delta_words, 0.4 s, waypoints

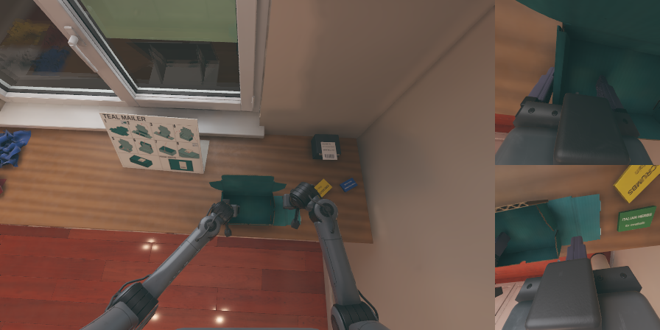R 183 864 150, 0 100 0, 100 0 -2, 0. L -90 967 157, 2 97 24, 100 -1 -3, 79. Base. Head 0 69. Camera 1724, 0 93 36, 100 0 0

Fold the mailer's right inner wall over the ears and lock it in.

R right 57 down 36 away 2 tipaway 11 open 1 L down 6 near 1 tipleft 1 open 1 B500500500 E501500
